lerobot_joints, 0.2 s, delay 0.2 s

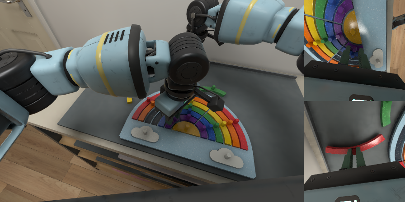R joints 125 24 -103 63 -80 83 -43, 645 -195 47, 1 0 -100, -99 17 -1, 11. L joints 114 0 -84 95 86 -96 -46, 405 -87 58, 1 -1 -100, -62 78 -1, 24. Torso joints 386. Base. Head -5 53. Camera 197 -6 420, 60 -5 -80, -9 -100 0
{"right_j1.pos": 124.9, "right_j2.pos": 23.7, "right_j3.pos": -103.2, "right_j4.pos": 62.7, "right_j5.pos": -80.1, "right_j6.pos": 83.0, "right_j7.pos": -42.6, "right_grip.pos": 10, "left_j1.pos": 114.5, "left_j2.pos": -0.2, "left_j3.pos": -84.4, "left_j4.pos": 95.2, "left_j5.pos": 86.1, "left_j6.pos": -95.6, "left_j7.pos": -46.4, "left_grip.pos": 22, "t1.pos": 385.6, "forward.pos": 0.0, "left.pos": 0.0, "turn_left.pos": 0.0, "pan.pos": -4.9, "tilt.pos": 52.6}

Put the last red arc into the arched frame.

{"right_j1.pos": 128.9, "right_j2.pos": 26.9, "right_j3.pos": -102.6, "right_j4.pos": 70.2, "right_j5.pos": -78.7, "right_j6.pos": 85.5, "right_j7.pos": -21.9, "right_grip.pos": 0, "left_j1.pos": 115.5, "left_j2.pos": 2.9, "left_j3.pos": -82.5, "left_j4.pos": 93.4, "left_j5.pos": 87.5, "left_j6.pos": -97.1, "left_j7.pos": -49.8, "left_grip.pos": 22, "t1.pos": 385.7, "forward.pos": 0.0, "left.pos": 0.0, "turn_left.pos": 0.0, "pan.pos": -4.9, "tilt.pos": 52.6}
